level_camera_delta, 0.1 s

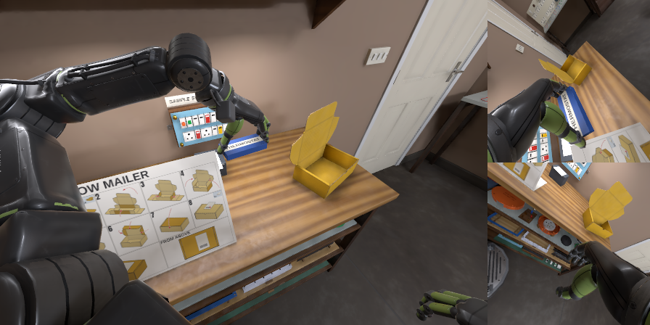R 362 460 55, 0 100 2, -32 -2 95, 63, tips 15 8 125, 21 86 125, 4 86 125, -13 86 121, -27 88 109. L 1 269 390, -8 98 16, -90 0 -44, 96, tips 14 15 122, 21 -107 124, 4 -105 126, -12 -104 122, -28 -101 104. Base. Head 31 40. Camera 591, 0 64 76, 100 0 0

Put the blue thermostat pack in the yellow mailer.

R501500500500500500501t500500500i500500500m500500500r500500500 L501500500500500500495t500479505i500512504m500506501r500504501l500500500 B545469500
